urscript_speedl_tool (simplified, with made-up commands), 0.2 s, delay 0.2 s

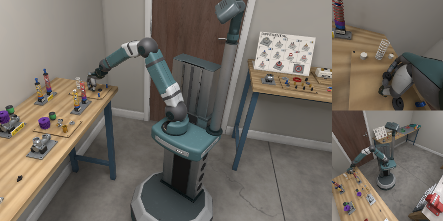R -438 790 1418, -21 96 -15, -58 0 82, 13, tips 17 26 106, 17 65 107, 6 44 74. Base. Camera 790, 3 54 84, 100 -6 0

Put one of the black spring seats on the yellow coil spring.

speedl(in_tool([0.000, 0.000, 0.000, 0.00, 0.00, 0.00]), a=5)
rq_move(255)
set_thumb([0.006, 0.009, -0.001])
set_index([0.005, -0.002, -0.001])
set_middle([0.000, 0.000, -0.013])
set_base([0.000, 0.000, 0.00])
